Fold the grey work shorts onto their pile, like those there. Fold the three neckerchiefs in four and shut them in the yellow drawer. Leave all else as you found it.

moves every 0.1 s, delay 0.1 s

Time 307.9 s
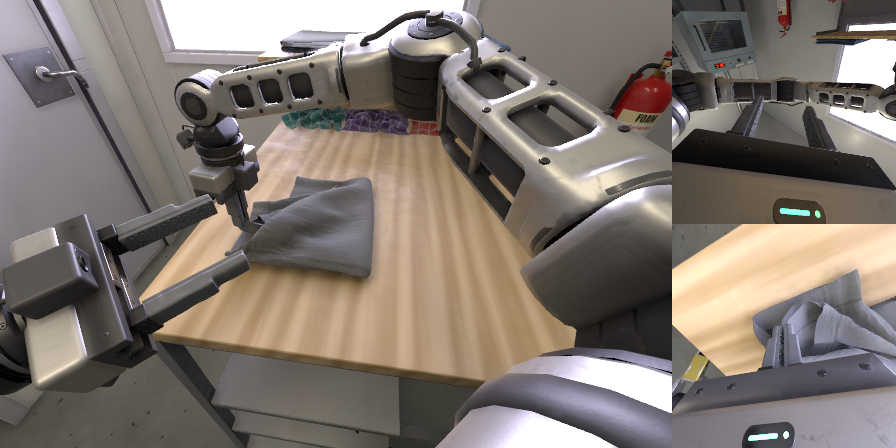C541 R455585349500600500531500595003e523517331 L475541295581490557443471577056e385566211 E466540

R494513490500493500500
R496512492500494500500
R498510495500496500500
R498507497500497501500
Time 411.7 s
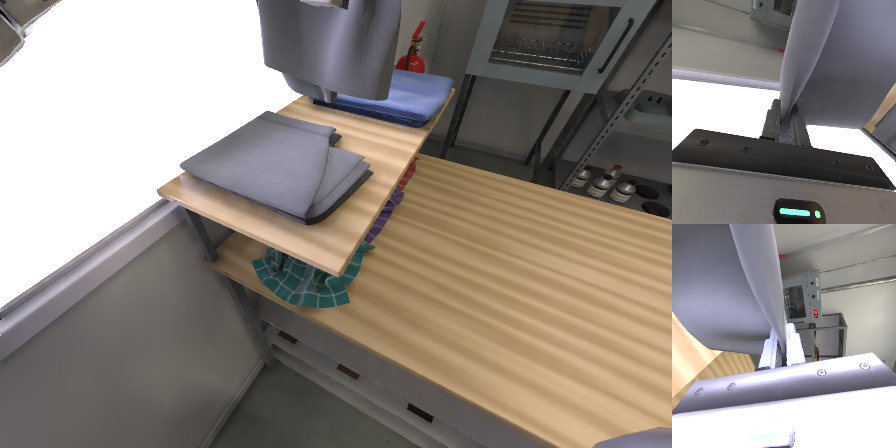C546 R509510385545526585512403523008e548492305 L471510406546526585488596477010e428515292 E489546

R500505498 L499505498
R499509497500501501500 L498509498500500500500
R498511496499501501500 L498511497499500501500
R497514495498500501500 L497514495498500501500
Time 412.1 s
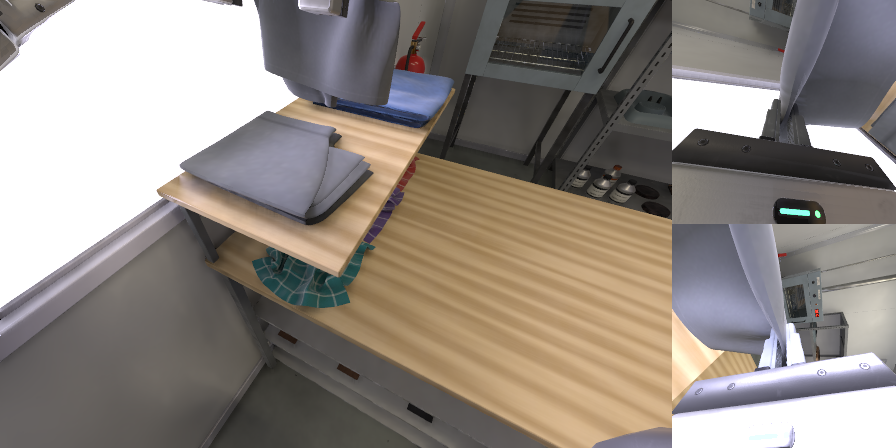C546 R509513385546527585513404523008e548493305 L471513405546527585488596476010e426516291 E489546

R497515494498500501500 L497515493498500501500
R497516493498500501500e500501501 L497516493498500501500
R496516492498500501500 L496516492498500501500
R496515491498500502500 L495515491498500501500
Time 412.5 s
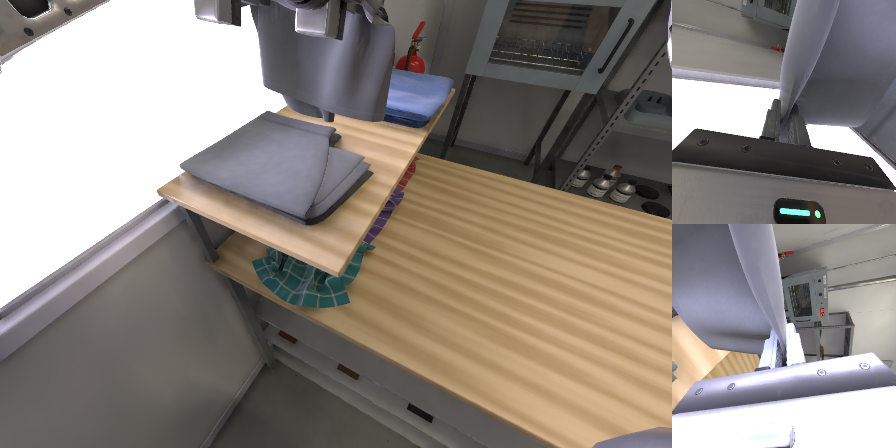C546 R507520382545530584514405527008e548494306 L469520402545530584486595473011e420518290 E489546

R495515491497500502500 L495515491498500502500
R495515491 L496515491498500502500
R495515490498500501500 L495514490498500501500
R495514489497500501500 L494514490497500501500
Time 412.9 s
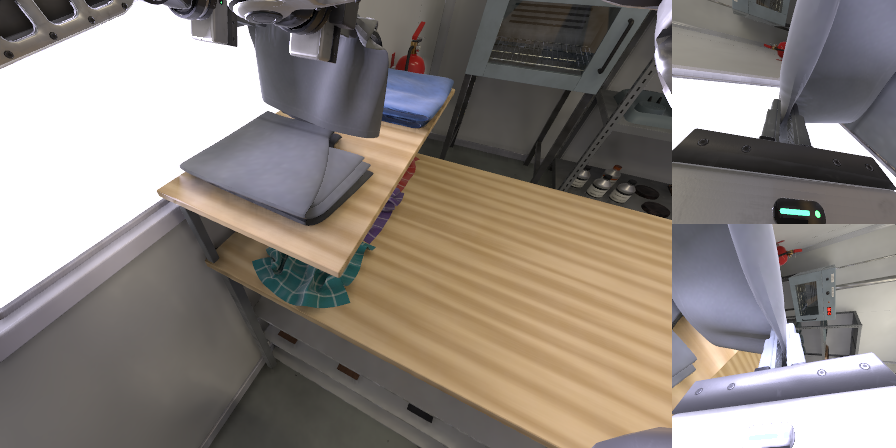C546 R505527378544534583516406530008e548496307 L467526399544534583484594470010e414518288 E489546

R495513489497500502500 L495514490497500502500
R495514490497500502500 L495514489497500502500
R495514490 L495513489498500501500
R494513489498500501500 L494513489498501501500
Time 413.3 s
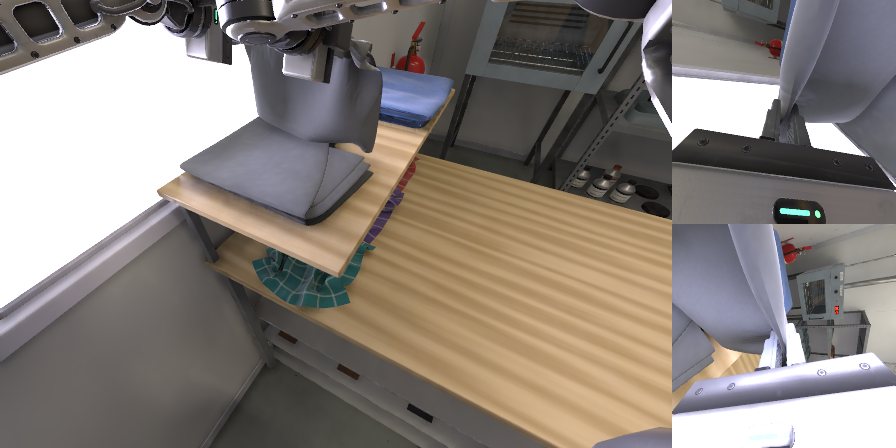C546 R503533374543539581518408534008e547498308 L465532394543538582482592466010e409519286 E489546

R494512488497500502500 L494513489497501502500
R495512489497500502500e496500500 L495512490497500502500
R496510491498500501500 L496510491
R496507493498500501500 L496507493499500501500
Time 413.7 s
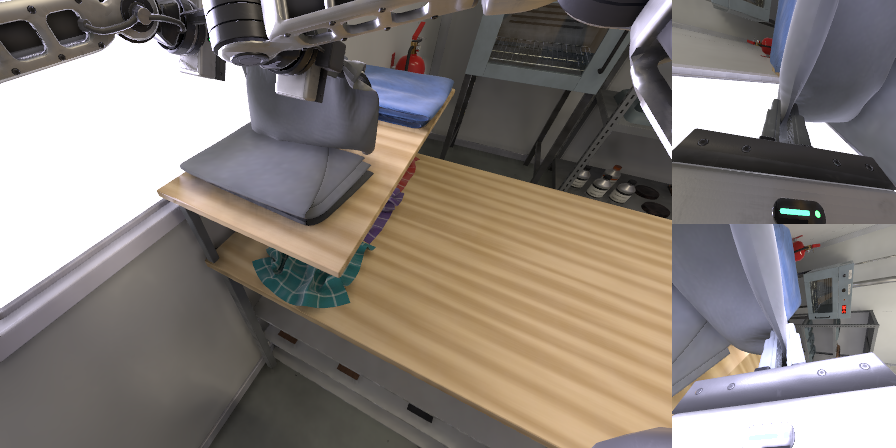C546 R500538369542542580520409537008e546499308 L463538389542542580480591463010e403519283 E489546

R497505495 L497505495499500501500
R499502498
hold
R500500500
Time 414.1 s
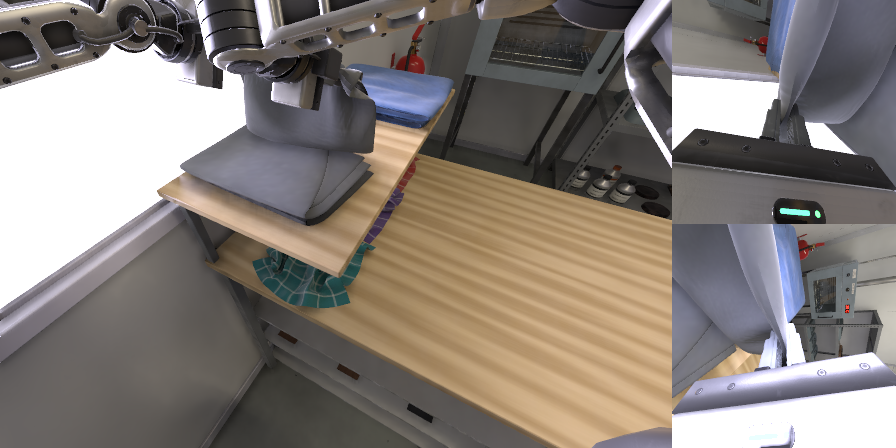C546 R500540368542544579521410539008e545499309 L462540388542543580479590462010e402519282 E489546

hold
hold
L500500500499500500500
hold
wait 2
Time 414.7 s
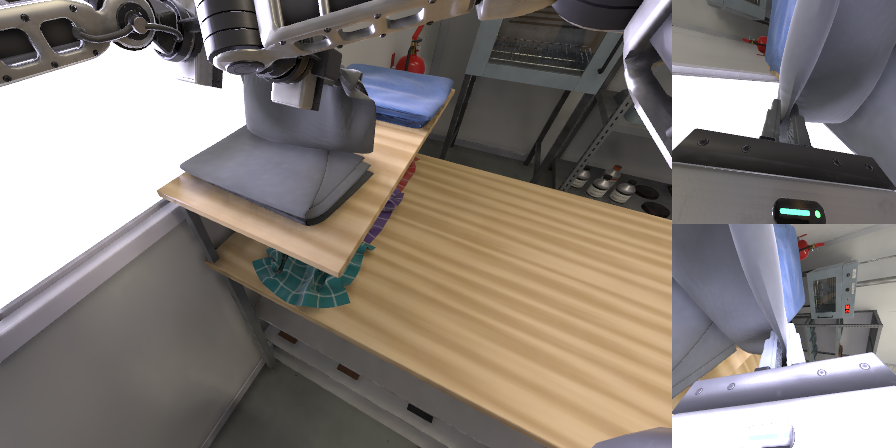C546 R500540368542544579521410539008e545499309 L462540388542544579479590461010e402519282 E489546

hold
Le499512501
Le499521502
Le500524502
L500499500e502523503
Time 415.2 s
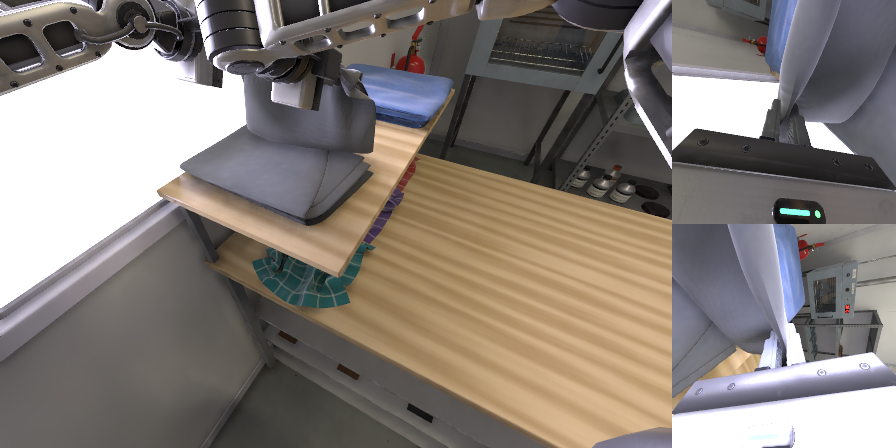C546 R500540368542544579521410539008e545499309 L462540388542544579479590461010e402524283 E489546

Re499499500 Le504524503
L500499500501500500500e505524503
Le507523504
Le509523504
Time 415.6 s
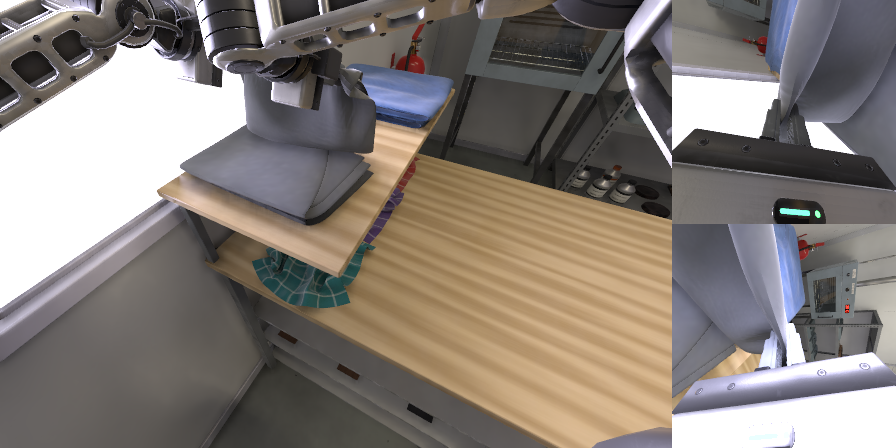C546 R500540368542544579521410539008e545499309 L462539388542544579479590461010e404534284 E489546

Le511523504
Le512523503
Le512518503
hold
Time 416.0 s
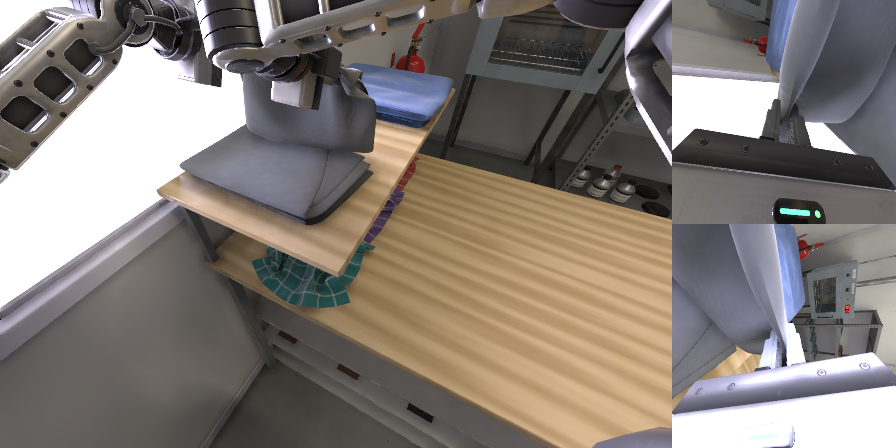C546 R500539368542544579521410539008e545499308 L462539388542544579480590461010e408543285 E489546

hold
hold
hold
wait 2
R499502498 L499502498
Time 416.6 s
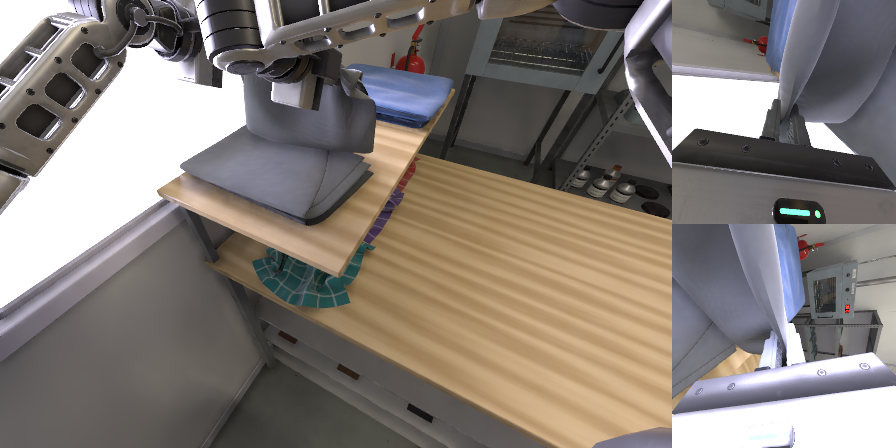C546 R500540368542544579521410539008e545499309 L462540388542544579480590461010e410546285 E489546

R498504496499500501500 L498504496499500501500
R497507494498500501500 L496507494498500501500
R496509492497500501500 L495509492497500501500
R495512490497500501500 L495512490497500502500
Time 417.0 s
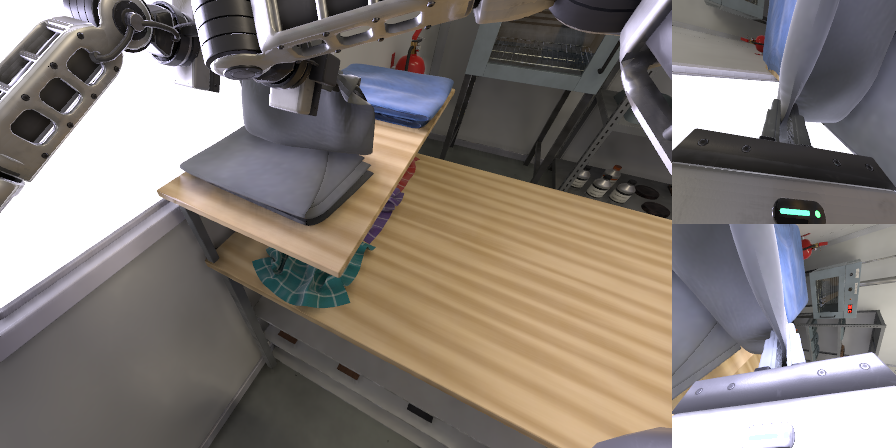C546 R499542366542546579521411540008e545500309 L461542386542545579479589460010e408546285 E489546

R494513488497501502500 L494514489497500502500
R493514488497500502500 L493514489496501502500
R493513488496500502500 L493514488496501502500
R494513488496500502500 L493514488497500502500e493509493
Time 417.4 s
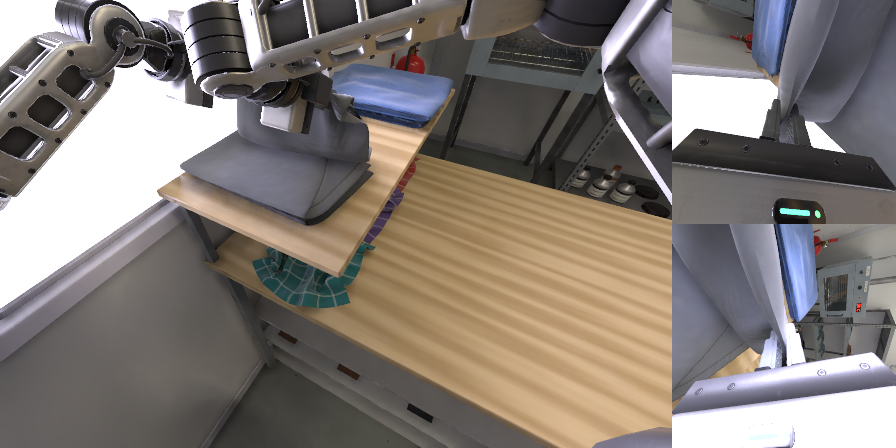C546 R496547361540550576523414544008e543502310 L458547382541551576476586455010e405549282 E489546

R494514488497500502500 L494513488497500502500
R493514488498500502500 L494512489497500501500
R493513488497500501500 L494513489497500501500
R493513488497500501500 L493514488498500501500
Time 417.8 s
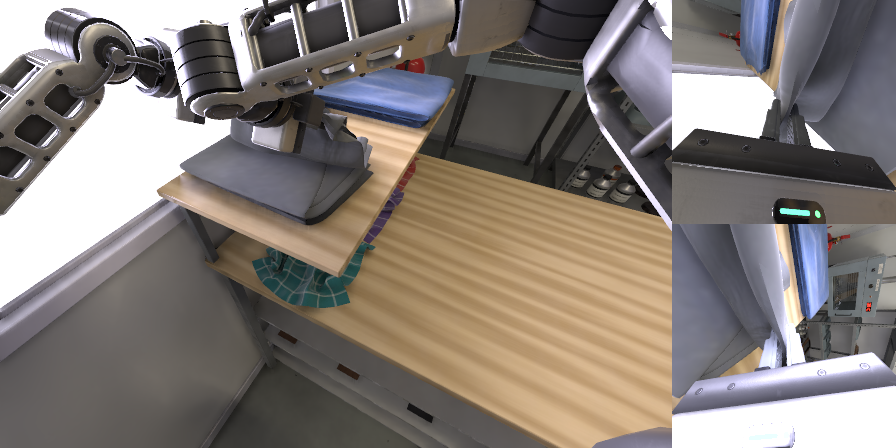C546 R493553356539554574526416548008e542505310 L455553377540555574475584452010e401552279 E489546

R494512489498500501500e493498498 L493513488498500502500
R494511489498500502500e492496497 L494512489498500502500
R495509491498500502500e493496497 L495510491498500501500
R497508493498500501500e495499499 L496508493498500501500
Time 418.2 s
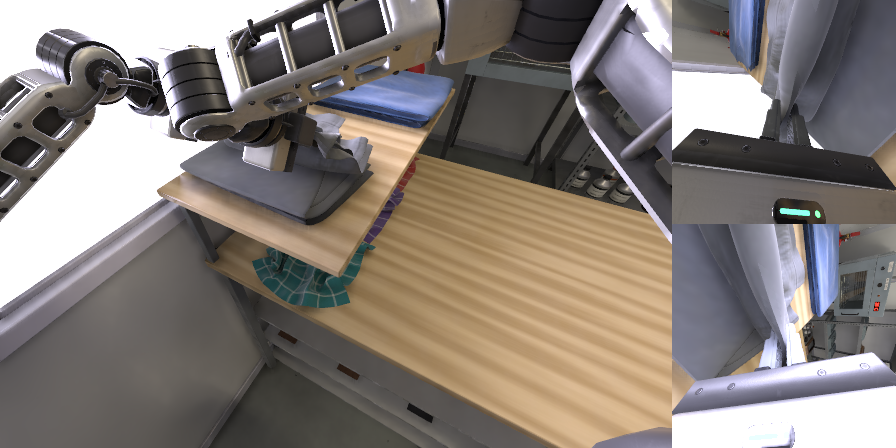C546 R490558351538558572527418551008e539505310 L453558372538557572473582450010e398554275 E489546

R498506495 L498505496
L499503498
hold
hold
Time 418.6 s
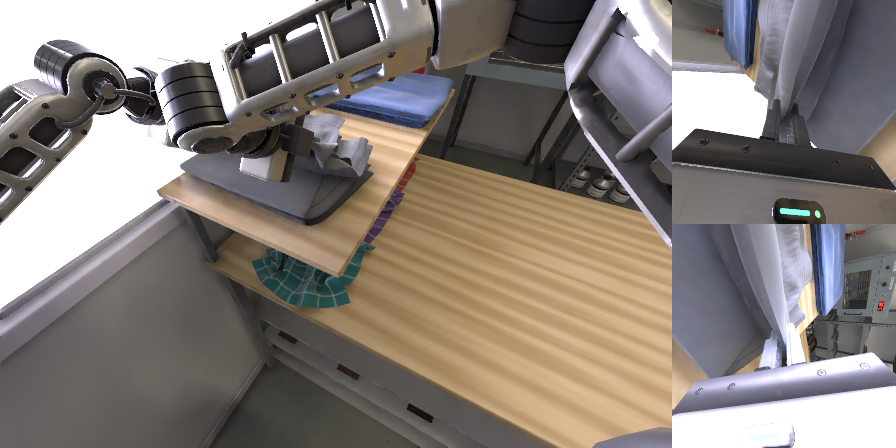C546 R490560350538559572527419552008e537505310 L452560370538559572472581449010e396555273 E489546

R500500500
L500500500499500500500
R499502498 L499502498
R498504496 L498504496
R496507494499500500500 L496507494
R495508492 L496508492
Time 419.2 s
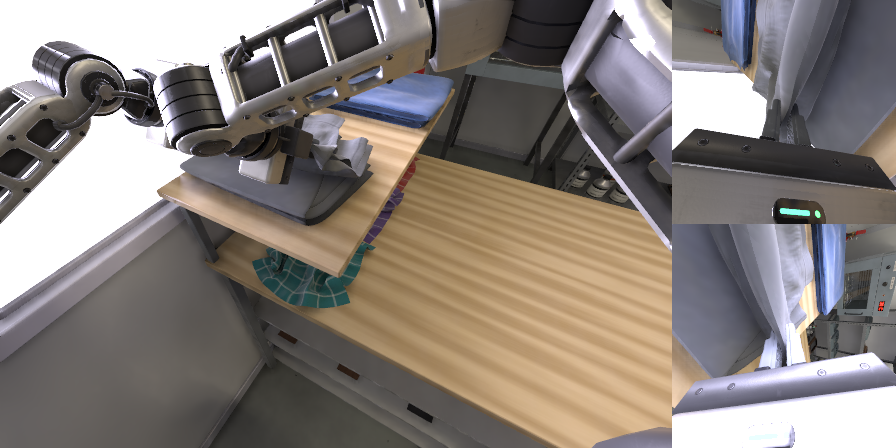C546 R489561349538559572528419552008e537505310 L451561369538559571472581448010e395555273 E489546

R495509491499500501500 L495509491499500501500
R495509490 L495509491
R496509491e493501498 L496509491
R495509491499500500500e491497496 L496509491
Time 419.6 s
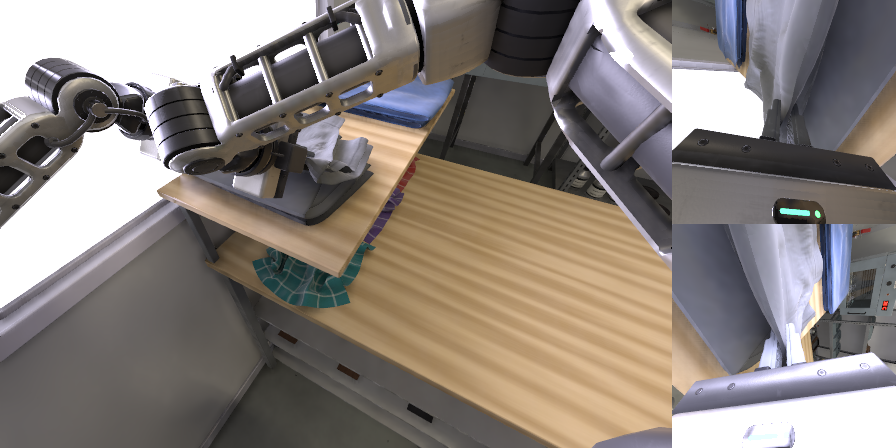C546 R487565345537560571528420553008e534507310 L449565365537560571472580447010e392558268 E489546

R495509491e490497496 L495509491
R495509491e491498497 L495509491
R496507492 L496507492499500500500
R498505494 L497505494
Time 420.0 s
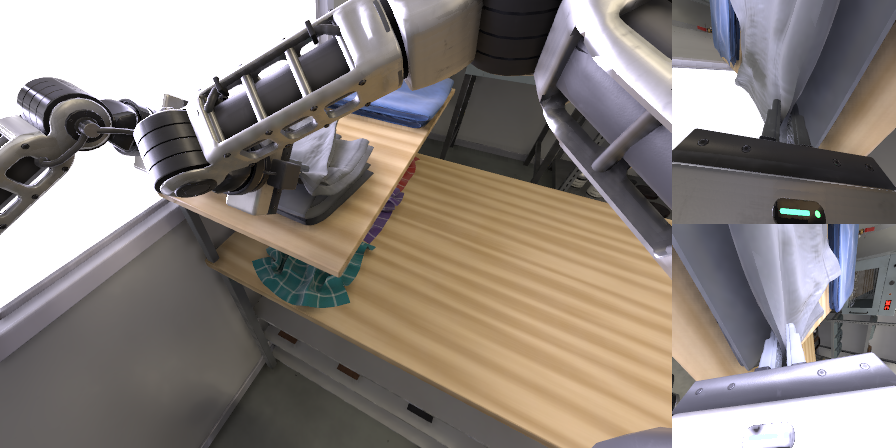C546 R485568342537560571528420553008e530506308 L447568362537560571472580447010e390559265 E489546

hold
hold
hold
hold
hold
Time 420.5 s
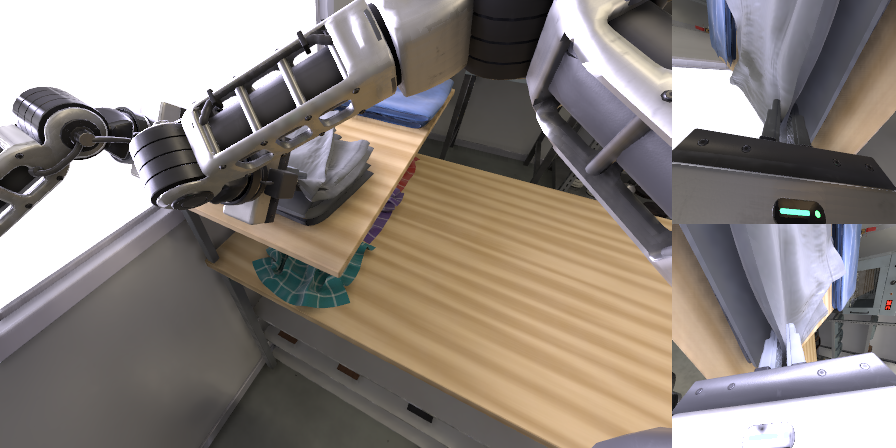C546 R484570340537560571528420553008e529507308 L446570360538560570472580447010e389559264 E489546

hold
hold
hold
L500501500
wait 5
R499500497 L499500497
R498500493 L498500494
R497500491499500501500 L498500492499500501500
R498500492 L498500492
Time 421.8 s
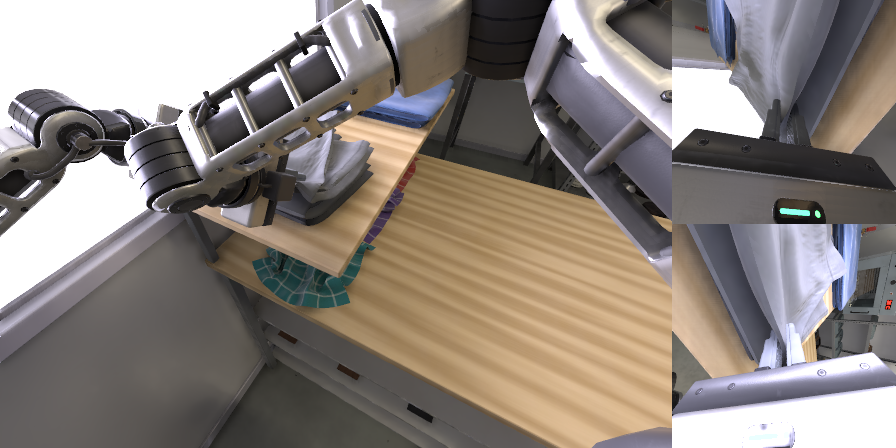C546 R484570338537560571528420553008e529507308 L446570359537560570472580447010e388560263 E489546

R499500492 L498499492
R498500492499500500500 L498500492499500500500
hold
hold
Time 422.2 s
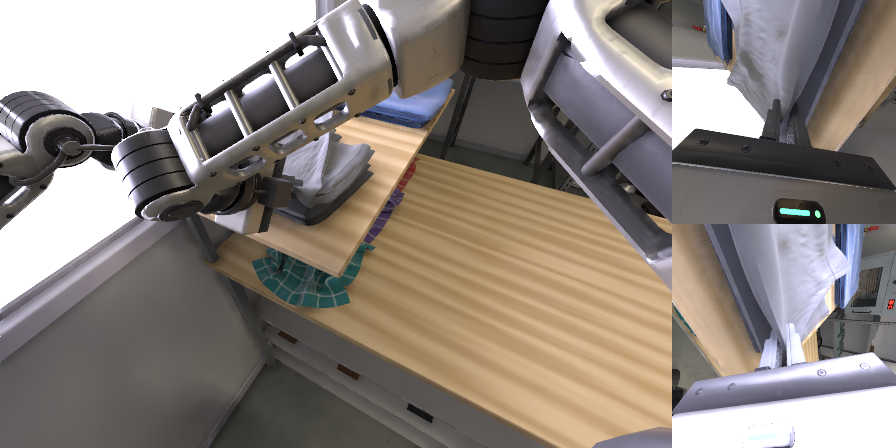C546 R483570335537561570528421554008e528507308 L445570355537562570471579446010e386559260 E489546

R500500499 L500499500
hold
hold
hold
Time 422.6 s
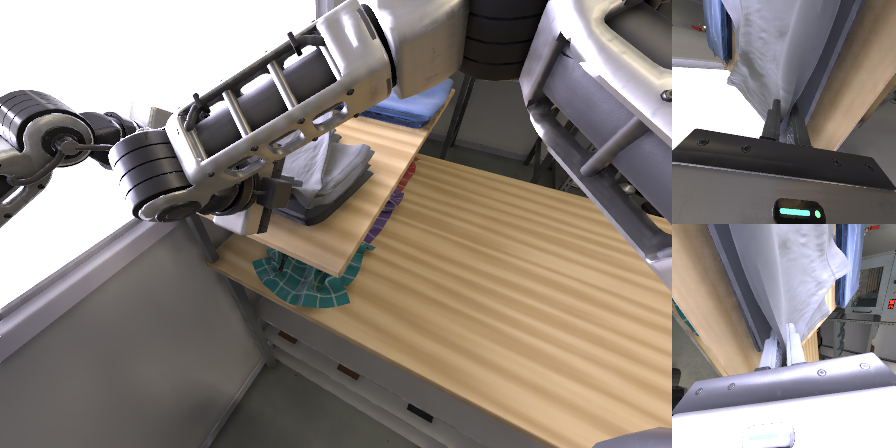C546 R483570335537561570529421554008e528507308 L445570355537562570471579445010e386559260 E489546

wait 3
R501497501499500501514e501494498 L500498501500500500512
R501495502499500501524e502491497 L501496501499500501522
R500496500498500501500e502493498 L500496499498500501500
R498499496497500501500 L498499496497500501500
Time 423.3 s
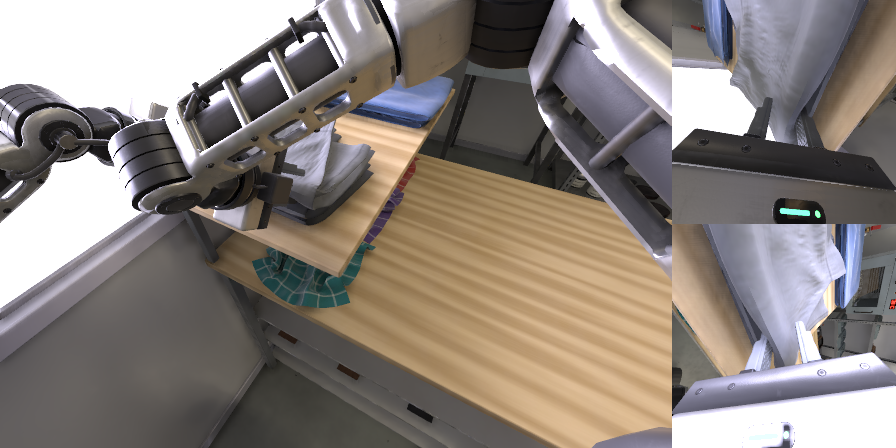C546 R483568335536562569529422555032e528505307 L445568355537562569471578445032e387558261 E489546

R495500490497500502500 L495501491497500502500
R492501485497500502500 L493501485497500502500
R491501483496500502500 L491501483496500502500
R491501484496500502500 L491501483495500502500
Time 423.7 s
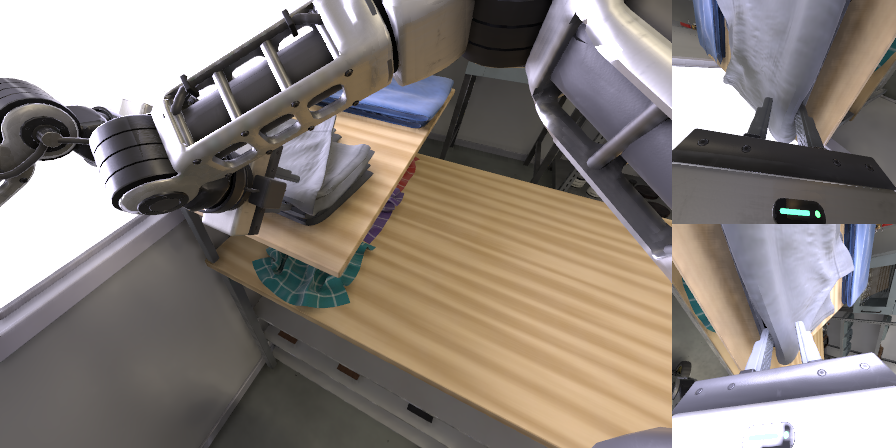C546 R481569331535567566531425559032e528505307 L443569351535566566469575441032e385557260 E489546

R493502484495500502500 L493501484495500502500
R493502484494500503500 L493501485495500503500
R494501485494500503500 L494501485494500503500
R495500486494500503500 L495500486494500503500
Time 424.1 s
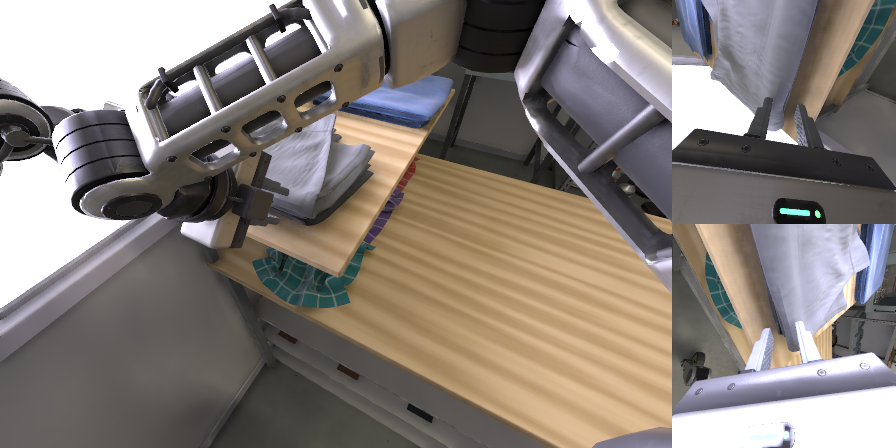C546 R477569324532573561534432564032e526505307 L439569344532572561466569436032e382555256 E489546

R497497486494501503500e502491497 L497497486493501503500
R498494487494501504500e503484494 L498494487493500504500
R499491488494500503500e505487496 L499492488494500504500
R500491490495500503500e507494500 L501492489495500503500
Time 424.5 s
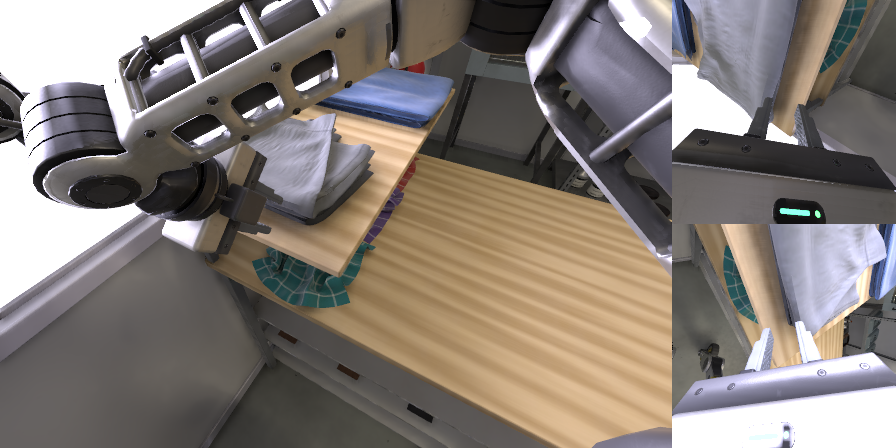C546 R476567318529579554538439570032e527502306 L438567338528579554463561430032e381552257 E489546

R501492493496500502500e506497501 L501492492496500502500
R501494495497500501500e505497500 L501494495497500501500
R501497497
hold
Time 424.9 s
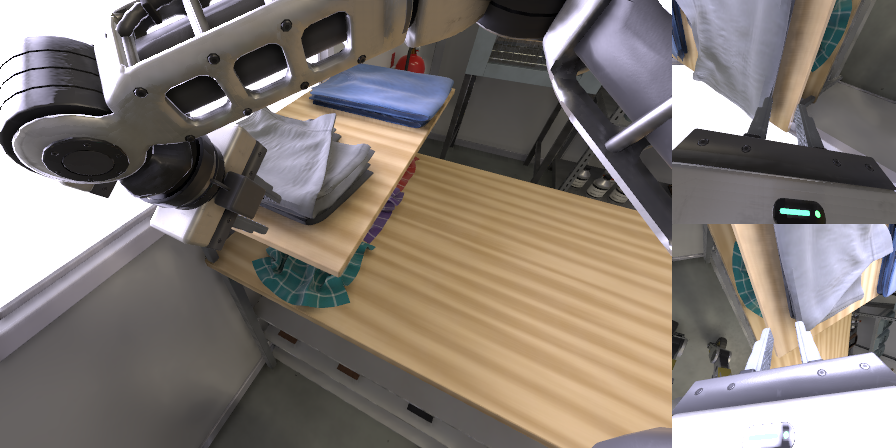C546 R476564315526583549539444573032e529500305 L438564335526583549461556427032e381549258 E489546

hold
R505499498498500502500 L502495499
R511497494497499504504 L504490498499499501503
R518495491495499506500 L508484498498497501500
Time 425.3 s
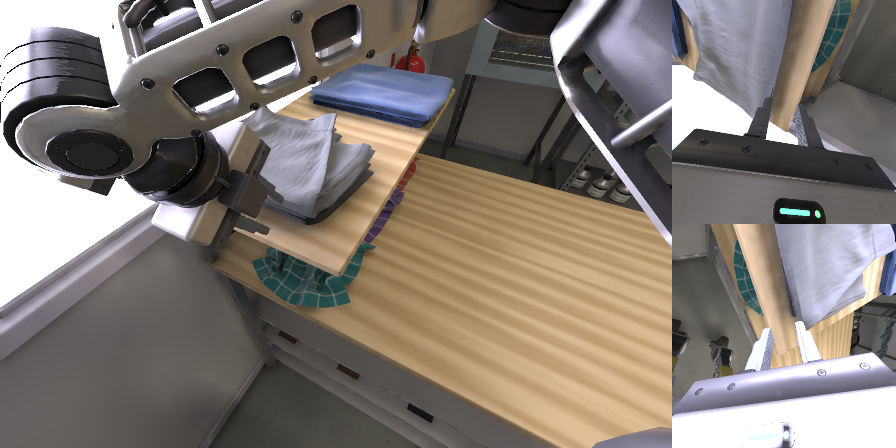C546 R478564314525584548540446574032e531500306 L439563335526583549461556427032e381549259 E489546

R524494488493499507506 L510481497497496501507
R529495487490499509500 L512478495497496501500
R533496486490499510500 L513476495497495502500
R535499486491499510500 L514476495497495503500
